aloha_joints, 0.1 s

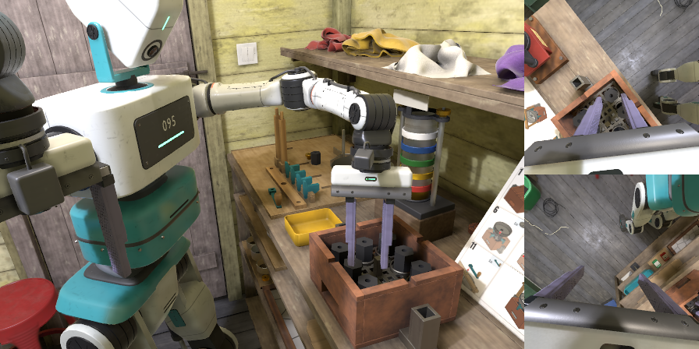R joints 42 112 -9 125 -55 108 -129, 240 -400 1137, 0 0 -100, 34 94 0, 128. L joints 95 5 -91 63 101 -81 151, 539 -50 984, 2 -21 -98, -100 -6 0, 45. Torso joints 374. Base. Camera 557 -631 1403, -30 87 -40, 95 30 -7
[1.662, 0.091, -1.593, 1.105, 1.758, -1.406, 2.638, 0.35, 0.736, 1.951, -0.152, 2.181, -0.958, 1.877, -2.259, 1.00, 0.374, 0.000, 0.000, 0.000]

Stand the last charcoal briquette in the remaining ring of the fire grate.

[1.685, 0.186, -1.578, 1.195, 1.767, -1.456, 2.649, 0.41, 0.735, 1.952, -0.151, 2.182, -0.957, 1.877, -2.258, 1.00, 0.374, 0.000, 0.000, 0.000]
